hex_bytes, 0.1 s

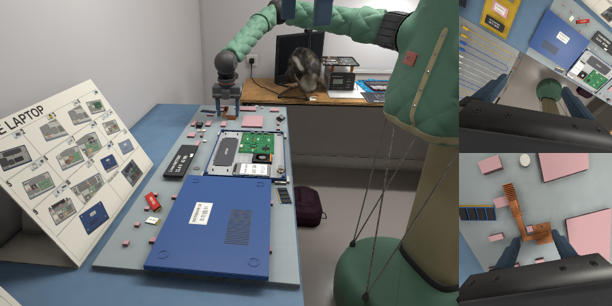R -12 434 1258, 2 100 8, 99 -1 -16, 65. L 99 22 474, 0 100 0, -18 0 98, 110. Base. Camera 467, -1 44 90, 100 1 0

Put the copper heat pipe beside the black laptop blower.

8027FE8108008008006918008047FE800800800000800800800
